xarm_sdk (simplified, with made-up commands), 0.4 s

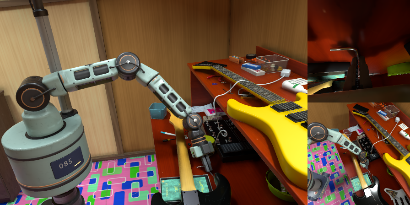R 650 360 0, 52 -26 -81, 45 89 0, 4. Camera 1031 -352 704, -62 67 -41, 76 65 -10
arm.set_servo_cartesian([649.8, 360.3, -0.4, 179.8, 35.6, 153.3])
arm.set_gripper_position(37)

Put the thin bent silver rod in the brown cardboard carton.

arm.set_servo_cartesian([616.9, 390.3, 61.3, 172.2, 32.4, 147.5])
arm.set_gripper_position(0)
